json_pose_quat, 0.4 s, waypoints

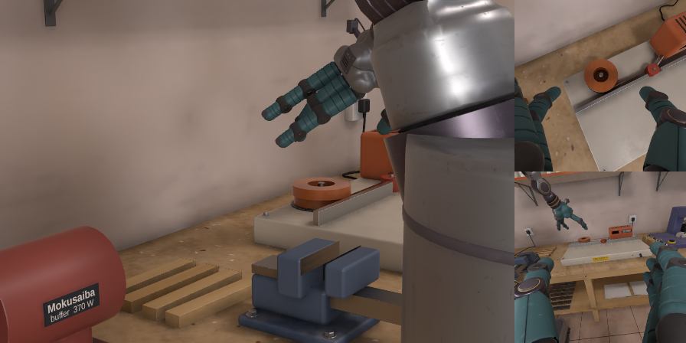R 748 -97 1130, 5 100 -7, 99 -5 -10, 202, tips 0 -119 232, 37 116 235, 0 116 235, -37 116 235. L 557 597 1094, 26 56 -79, 90 -44 -2, 176, tips 0 103 232, 37 -164 207, 0 -101 234, -37 -164 206. Camera -805 -199 1334, 78 59 -21, 60 -80 -2
{"right": {"position": [0.748, -0.097, 1.130], "rotation": [0.495, -0.554, -0.477, -0.469], "gripper": 0.202, "thumb": [0.000, -0.119, 0.232], "index": [0.037, 0.116, 0.235], "middle": [0.000, 0.116, 0.235], "ring": [-0.037, 0.116, 0.235]}, "left": {"position": [0.557, 0.597, 1.094], "rotation": [0.179, -0.805, -0.496, -0.273], "gripper": 0.176, "thumb": [0.000, 0.103, 0.232], "index": [0.037, -0.164, 0.207], "middle": [0.000, -0.101, 0.234], "ring": [-0.037, -0.164, 0.206]}}

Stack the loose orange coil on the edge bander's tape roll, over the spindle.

{"done": true}
